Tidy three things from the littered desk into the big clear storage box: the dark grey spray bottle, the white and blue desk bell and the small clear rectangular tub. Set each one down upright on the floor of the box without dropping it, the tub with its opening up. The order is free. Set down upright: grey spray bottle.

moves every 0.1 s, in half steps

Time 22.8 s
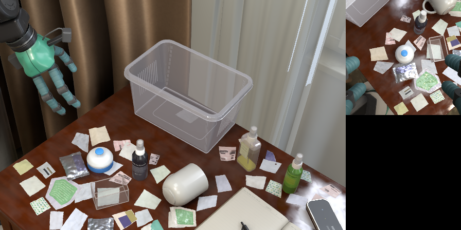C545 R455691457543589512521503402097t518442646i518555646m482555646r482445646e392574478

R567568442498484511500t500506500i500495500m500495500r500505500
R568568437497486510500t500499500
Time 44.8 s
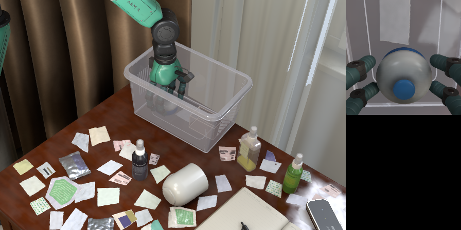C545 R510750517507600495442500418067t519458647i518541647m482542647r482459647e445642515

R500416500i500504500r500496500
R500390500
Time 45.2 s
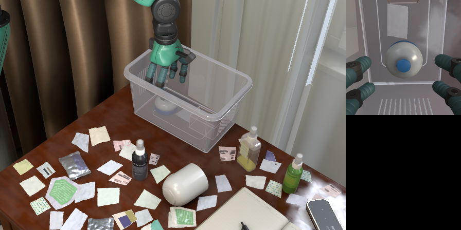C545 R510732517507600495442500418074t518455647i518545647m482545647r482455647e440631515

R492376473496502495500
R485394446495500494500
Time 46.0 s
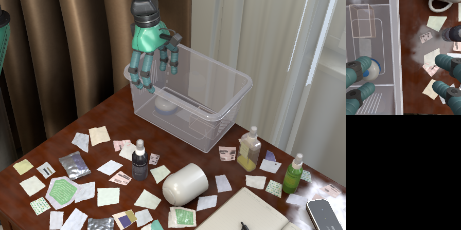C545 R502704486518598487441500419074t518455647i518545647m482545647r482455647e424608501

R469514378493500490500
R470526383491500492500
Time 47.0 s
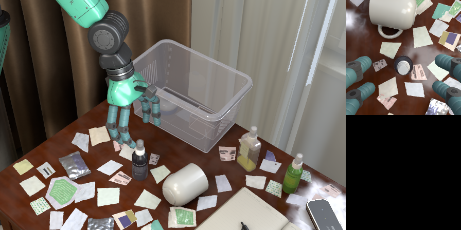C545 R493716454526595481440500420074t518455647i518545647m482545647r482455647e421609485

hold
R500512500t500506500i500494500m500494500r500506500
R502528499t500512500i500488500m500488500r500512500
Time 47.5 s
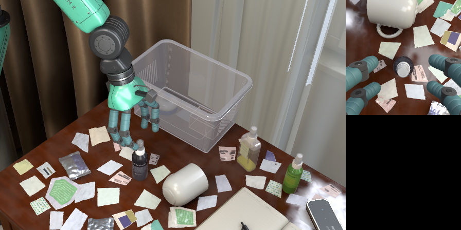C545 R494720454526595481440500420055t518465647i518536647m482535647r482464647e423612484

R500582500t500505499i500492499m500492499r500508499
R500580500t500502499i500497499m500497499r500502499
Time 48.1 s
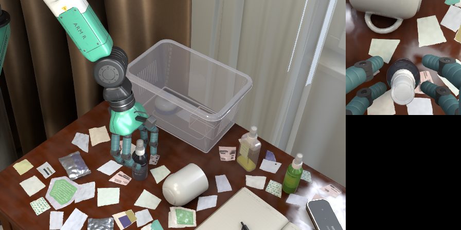C545 R494739454526594481441500420044t518470647i518530647m482529647r482470646e431622482

Ri500501500r500499500
Rm500503500
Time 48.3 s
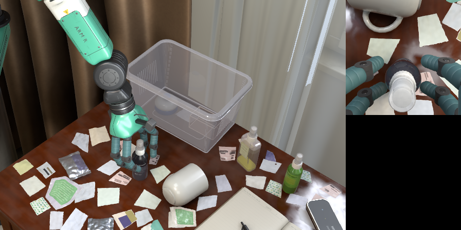C545 R494741454526594481440500420044t518470646i518529646m482529646r482471646e432623482

R500500500
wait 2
Rt500504500i500495500m500496500r500505500
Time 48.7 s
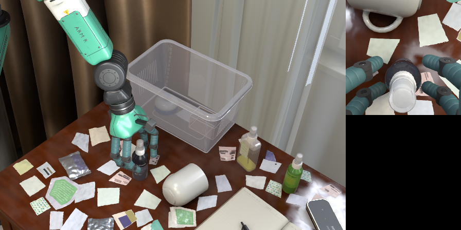C545 R494741454527594481441500420045t518469646i518530647m482531646r482470646e432623482

hold
Rt500504500i500495500m500496500
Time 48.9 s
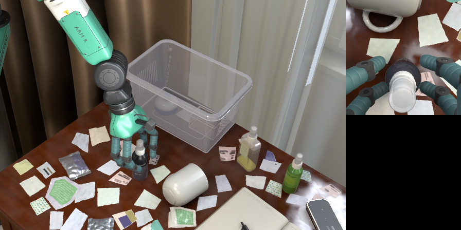C545 R494741454527594481441500420038t518473646i518526647m482528646r482474646e432623482

Rt500504500i500495500m500496500r500504500
Rt500504500i500495500m500496500r500504500
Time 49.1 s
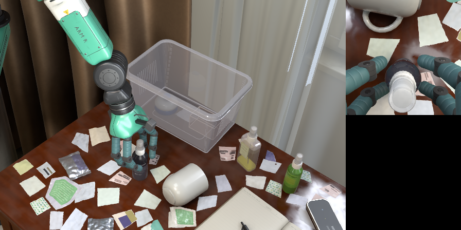C545 R494741454527594481441500420033t518475646i518524647m482525646r482476646e432623482

Rt500504500i500495500m500496500r500504500
Rt500504500i500495500m500496500r500504500
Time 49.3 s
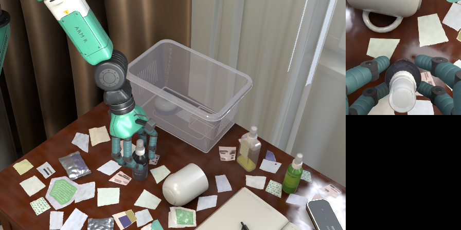C545 R494741454527594481441500420028t518477646i518521647m482523646r482478646e432623482

Rt500504500i500495500m500496500r500504500
Rt500504500i500495500m500496500r500504500
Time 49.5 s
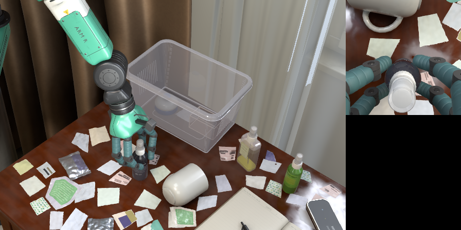C545 R494741454527594481441500420023t518480646i518519647m482521646r482480646e432623482

Rt500504500i500500499m500496500r500499500
Rt500499500i500500499m500496500r500499500
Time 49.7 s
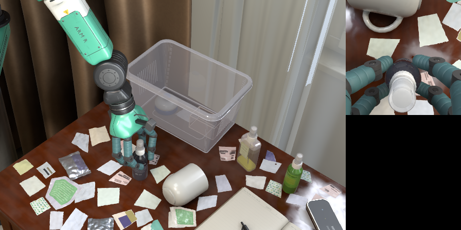C545 R494741454527594481441500420022t518481647i518519647m482520646r482479647e432623482

Rt500502499i500494498m500497499r500505499
Rt500506498i500488497m500493498r500510497
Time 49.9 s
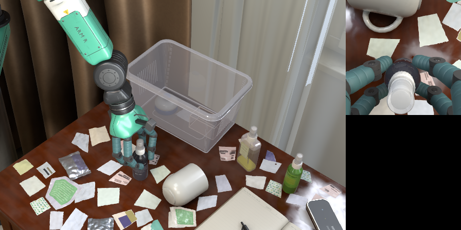C545 R494741454527594481441500420022t518480646i518518646m482519646r482480647e432623482

Rt500509497i500487496m500491496r500513496
R500494500t500506498i500491497m500493497r500510497
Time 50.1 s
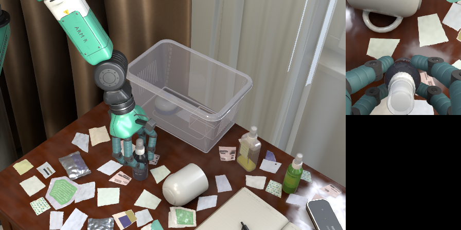C545 R494741454526594481441500420019t518482646i518517646m482518646r482481646e432623482

R500480500i500491497
R501456502m500493498
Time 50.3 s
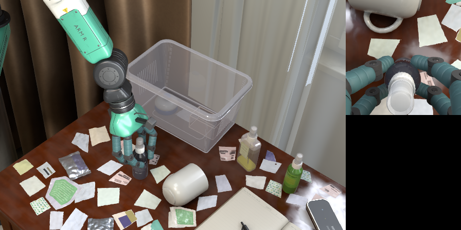C545 R494739454527594481441500420019t518482646i518517646m482518646r482481646e431622482

R501430504t500506498i500490497m500492498
R506406511500498500500m500491497r500510497
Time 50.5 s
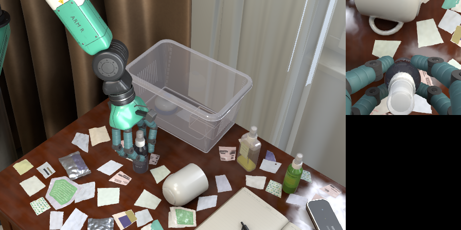C545 R494732454527594481441500420019t518482646i518517646m482518646r482481646e429619483

R511390522t500507498i500488496m500490497r500512496
R519386536500496500500t500508497i500487495m500489496r500513495
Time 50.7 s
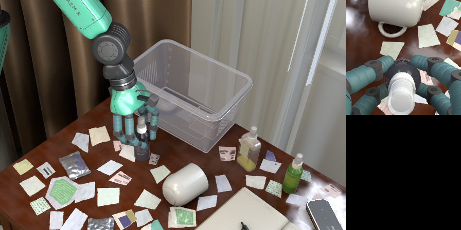C545 R495721456527594481441500419018t519482646i518516646m482518646r482481646e425613485

R527388552501496502500
R532398566501496502500
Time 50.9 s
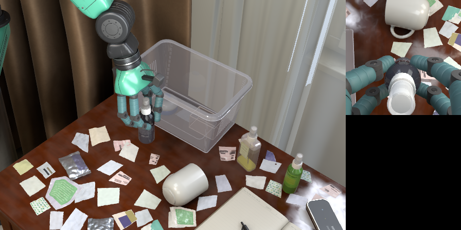C545 R498711462527595482442500418018t519483646i518516646m482518646r482481646e422609489

R539410578500496500500
R545422586500494500500
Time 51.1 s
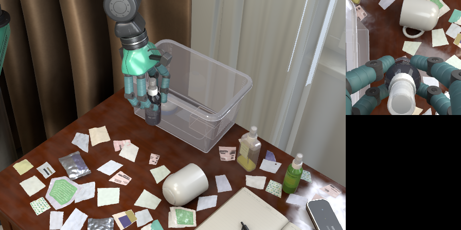C545 R502703469527595482444500417017t519483646i518516646m482518646r482481646e420606493

R549436596
R551450602500496500500
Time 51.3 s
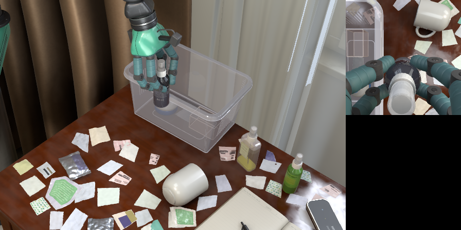C545 R506697478527595482445500417017t519483646i518516646m482518646r482481646e421606497

R555464606500496500500
R553478608500496500500
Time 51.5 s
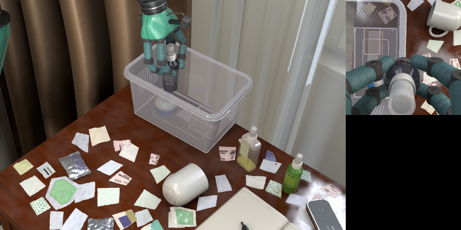C545 R512693488527595482446500416017t519483646i518516646m482518646r482481646e423607502

R554494605500496500500
R548508594
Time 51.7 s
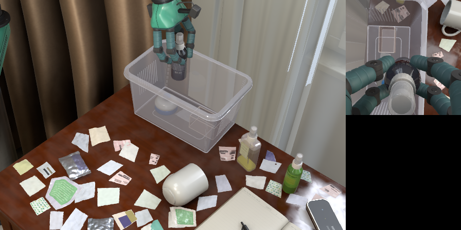C545 R517693498527595483447500415017t519483646i518516646m482518646r482481646e426610507

R539522576
R526528551
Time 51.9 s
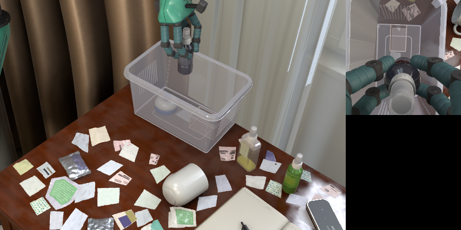C545 R520695505527595483447500415017t519483646i518516646m482518646r482481646e430614511

R515528526500498500500
R506520511
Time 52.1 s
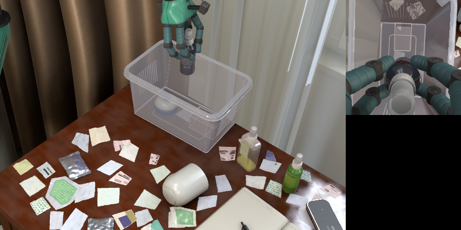C545 R521698507527595483448499415017t519483646i518516646m482518646r482481646e431617513

hold
R500502500502500499500
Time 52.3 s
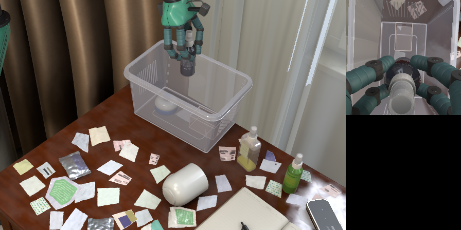C545 R521699507528595483448500415017t519483646i518516646m482518646r482481646e432618513

hold
hold
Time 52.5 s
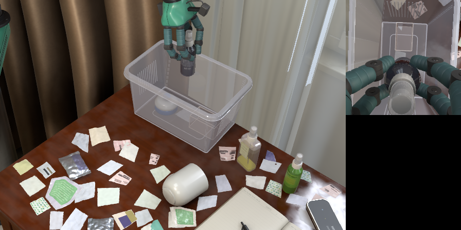C545 R522699507528595483448500415017t519483646i518516646m482518646r482481646e432617513

R500510500i501488497m501488496
R500524500
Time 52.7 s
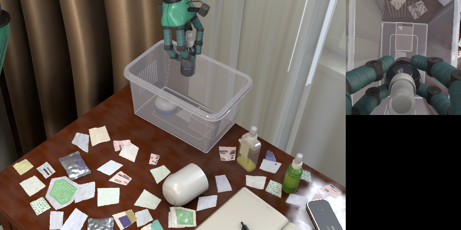C545 R521699507528595483448500415017t519483646i518516646m482518646r482481646e432617513

R500550500501500502500
R502572499
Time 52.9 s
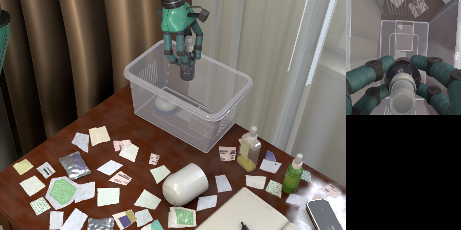C545 R522704507527595484448500415017t519483646i518516647m482518646r482481646e433619513

R503594498502500503500
R502606496501500504500
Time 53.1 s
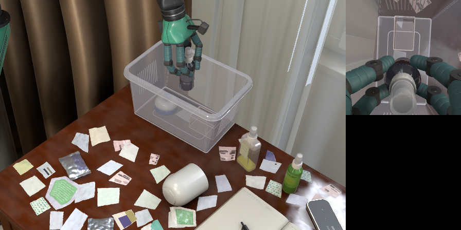C545 R522714507526595484448500415017t519483646i518516647m482518646r482481646e435622513

R502606499502500503500
R502598499502500503500
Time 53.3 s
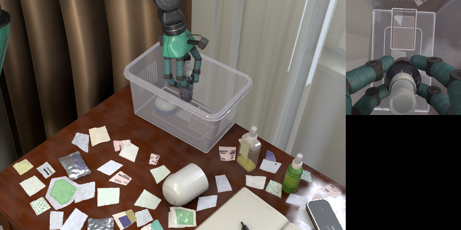C545 R522724507525596485448500415017t519483646i518516647m482518646r482481646e439627513

R500582500
R499572498501500502500
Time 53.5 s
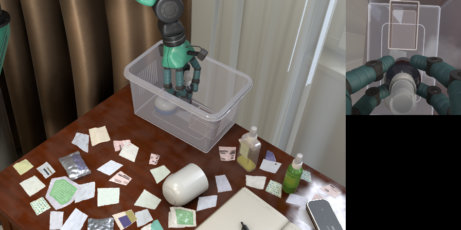C545 R522732507525596485448500415017t519483646i518516647m482518646r482481646e441632513

R500558500
R500546500
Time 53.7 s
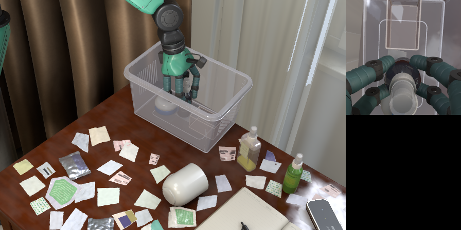C545 R522737507524596485448500415017t519483646i518516647m482518646r482481646e443635513

R500532500
R500520500
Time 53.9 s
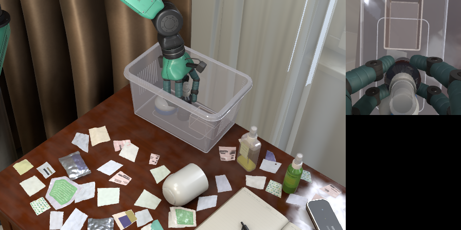C545 R522740507524596485448500415017t519483646i518516647m482518646r482481646e444637513

R500510500t499506498i501488495m501488495r501513495
hold
